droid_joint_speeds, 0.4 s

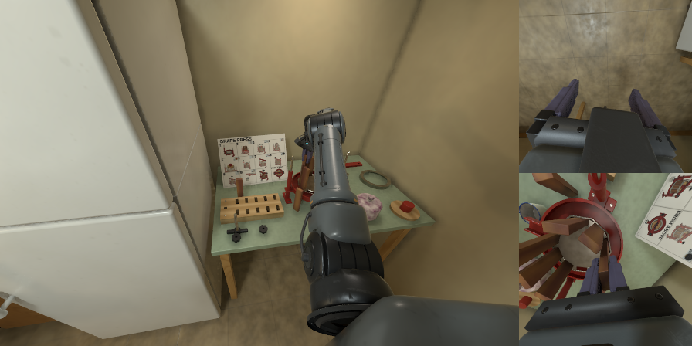R joints 6 113 -117 44 46 63 -107, -22 -895 959, 0 0 -100, 75 -66 0, 17. L joints -11 -3 -8 118 -16 -108 23, 350 160 691, 0 0 -100, 0 -100 0, 94. Torso joints 398. Base. Head -85 37. Camera 167 -87 1465, 6 -80 -60, -100 -8 0

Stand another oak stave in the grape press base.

[-0.01, -0.04, -0.01, -0.01, 0.00, -0.03, -0.02, 1.00, 0.00, 0.00, 0.00, 0.00, 0.00, 0.00, 0.00, 0.00, 0.000, 0.000, 0.000, 0.000, 0.00, 0.00]
